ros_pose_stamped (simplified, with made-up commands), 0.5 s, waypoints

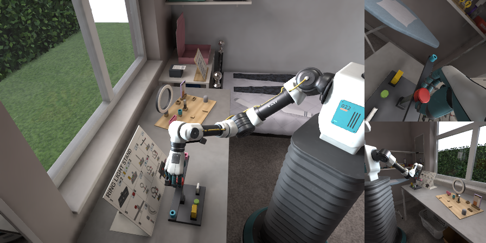R 563 -377 183, -1 0 -100, 79 61 -1, 32, tips 17 24 125, 21 72 127, 2 70 127, -10 40 66, -21 39 59. Base. Camera 926 125 1002, -48 -61 -63, -76 64 -4
pose: {position: {x: 0.5631, y: -0.3770, z: 0.1826}, orientation: {x: -0.443, y: -0.896, z: 0.003, w: 0.005}}
gripper: {position: 0.0318}
thumb: {thumb_x: 0.0170, thumb_y: 0.0240, thumb_z: 0.1252}
index: {index_x: 0.0208, index_y: 0.0718, index_z: 0.1268}
middle: {middle_x: 0.0019, middle_y: 0.0700, middle_z: 0.1268}
ring: {ring_x: -0.0099, ring_y: 0.0400, ring_z: 0.0657}
little: {little_x: -0.0213, little_y: 0.0387, little_z: 0.0592}
base: {forward: 0.0000, left: 0.0000, turn_left: 0.000}

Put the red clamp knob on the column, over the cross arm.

pose: {position: {x: 0.5620, y: -0.3751, z: 0.1831}, orientation: {x: -0.828, y: -0.561, z: 0.001, w: 0.002}}
gripper: {position: 0.0276}
thumb: {thumb_x: 0.0182, thumb_y: 0.0276, thumb_z: 0.1243}
index: {index_x: 0.0207, index_y: 0.0717, index_z: 0.1268}
middle: {middle_x: 0.0020, middle_y: 0.0701, middle_z: 0.1268}
ring: {ring_x: -0.0100, ring_y: 0.0400, ring_z: 0.0657}
little: {little_x: -0.0206, little_y: 0.0388, little_z: 0.0587}
base: {forward: 0.0001, left: -0.0004, turn_left: 0.000}
